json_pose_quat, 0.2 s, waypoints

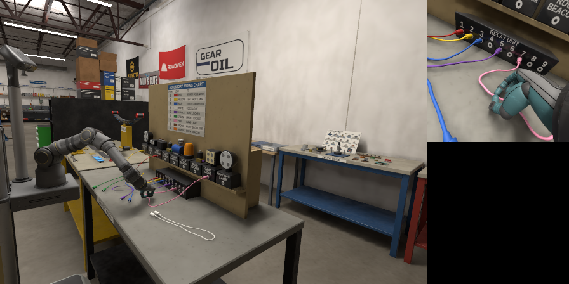R 455 -326 886, 2 40 -91, 100 -5 0, 0, tips 15 31 91, 16 43 92, 5 38 52. Base. Camera -30 -1445 1383, 64 76 -15, 77 -64 4
{"arm": {"position": [0.455, -0.326, 0.886], "rotation": [0.142, -0.709, -0.674, -0.150], "gripper": 0.000, "thumb": [0.015, 0.031, 0.091], "index": [0.016, 0.043, 0.092], "middle": [0.005, 0.038, 0.052]}, "base": [0.000, 0.000, 0.000]}

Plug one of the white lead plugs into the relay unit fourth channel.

{"arm": {"position": [0.455, -0.326, 0.890], "thumb": [0.015, 0.029, 0.090], "index": [0.016, 0.048, 0.090], "middle": [0.005, 0.037, 0.056]}}
